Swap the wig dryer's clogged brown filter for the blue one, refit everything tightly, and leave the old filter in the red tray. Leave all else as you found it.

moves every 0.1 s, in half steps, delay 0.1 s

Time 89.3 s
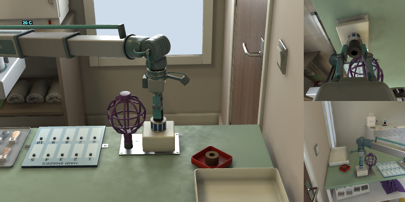C528 R503687594500600500483500401035e483634609

hold
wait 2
R500500500500504500510
R500500500500504500508
hold
hold
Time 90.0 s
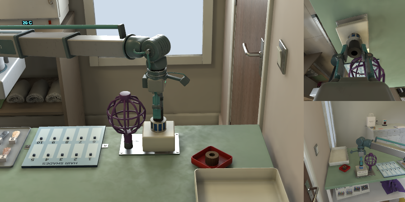C528 R503687594500600500480500402038e483634608

hold
hold
R500488500
R500466500
R500440500500500500513
R500418500499502497500
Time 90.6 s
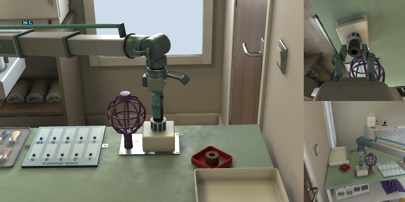C528 R503685594500600500479500402043e483632608

R494412499497504489500
R486418497494508478500
R473432495492510468500
R463442493492512461500
R451452494488512459500
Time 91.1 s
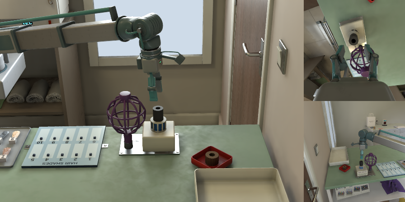C528 R501668593510599497475500403056e476618610

R443458492486512458500
R437468490486512458500
R435472489486512458500
R433478489485512460500
R432484490484512462500
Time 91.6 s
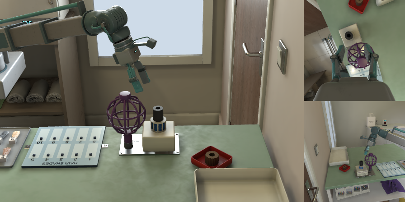C528 R489659591539591486467500406056e449615615

R439494491485510465500
R451502494487510470500
R466508495491506479500
R483506498495504488500
hold
